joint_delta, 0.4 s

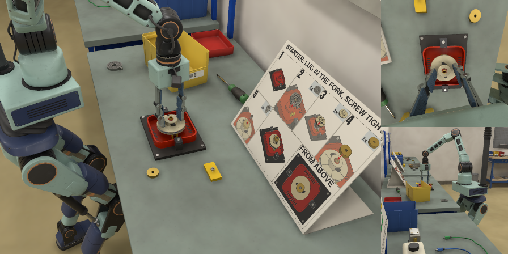R joints 103 34 62 117 -39 52 -108, 276 -340 67, 0 0 -100, -100 4 0, 50. Torso joints 327. Base. Camera -156 -1090 729, 43 65 -63, 83 -55 0

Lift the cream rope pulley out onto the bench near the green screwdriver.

R500500500500500500499479 B500500500
